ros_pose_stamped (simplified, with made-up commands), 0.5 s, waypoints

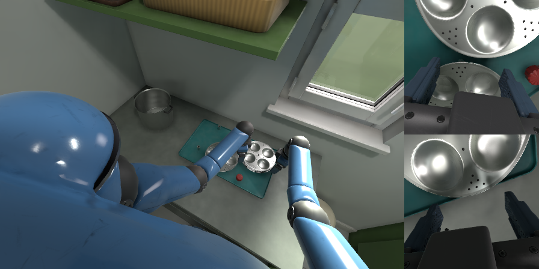R 644 -86 71, 8 5 -100, 99 -12 8, 94. L 598 113 78, 10 -5 -99, -86 -51 -6, 89. Base. Camera 93 38 888, 50 31 -81, 53 -85 0
right_pose: {position: {x: 0.6437, y: -0.0861, z: 0.0709}, orientation: {x: 0.746, y: 0.664, z: 0.048, w: 0.008}}
right_gripper: {position: 0.0940}
left_pose: {position: {x: 0.5977, y: 0.1133, z: 0.0775}, orientation: {x: -0.866, y: 0.497, z: -0.054, w: 0.005}}
left_gripper: {position: 0.0894}
base: {forward: 0.0000, left: 0.0000, turn_left: 0.000}

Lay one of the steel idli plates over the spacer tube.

right_pose: {position: {x: 0.6434, y: -0.0859, z: 0.0710}, orientation: {x: 0.746, y: 0.664, z: 0.048, w: 0.007}}
left_pose: {position: {x: 0.6000, y: 0.1094, z: 0.0706}, orientation: {x: -0.871, y: 0.490, z: -0.045, w: 0.018}}
left_gripper: {position: 0.0936}
base: {forward: 0.0002, left: -0.0001, turn_left: 0.000}
